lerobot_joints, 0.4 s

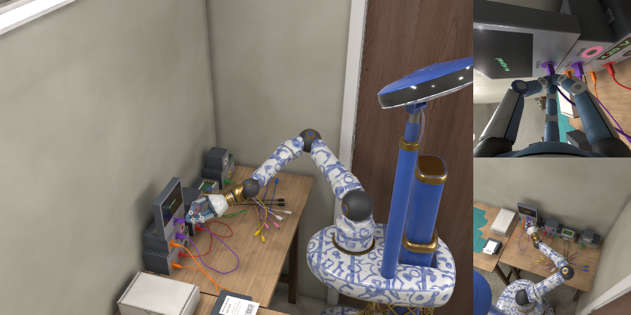R joints 58 70 83 119 15 -24 120, 657 129 1033, 81 53 -25, -42 22 -88, 0, tips 0 -6 145, 6 2 148, -5 2 149. Torso joints 506. Base. Camera 140 1453 2189, 20 -82 -54, -98 -21 -4
{"j1.pos": 58.3, "j2.pos": 70.4, "j3.pos": 82.8, "j4.pos": 119.5, "j5.pos": 15.3, "j6.pos": -23.7, "j7.pos": 119.7, "grip.pos": 0, "thumb_x.pos": 0.0, "thumb_y.pos": -6.5, "thumb_z.pos": 145.4, "index_x.pos": 6.0, "index_y.pos": 1.9, "index_z.pos": 148.3, "middle_x.pos": -5.3, "middle_y.pos": 1.9, "middle_z.pos": 148.9, "t1.pos": 506.4, "forward.pos": 0.0, "left.pos": 0.0, "turn_left.pos": 0.0}

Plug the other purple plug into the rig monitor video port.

{"j1.pos": 58.0, "j2.pos": 70.9, "j3.pos": 83.0, "j4.pos": 120.1, "j5.pos": 14.8, "j6.pos": -25.9, "j7.pos": 119.7, "grip.pos": 0, "thumb_x.pos": 0.0, "thumb_y.pos": -2.5, "thumb_z.pos": 143.4, "index_x.pos": -6.0, "index_y.pos": -3.1, "index_z.pos": 141.3, "middle_x.pos": 7.7, "middle_y.pos": -4.1, "middle_z.pos": 140.9, "t1.pos": 506.4, "forward.pos": 0.2, "left.pos": 0.0, "turn_left.pos": 0.0}
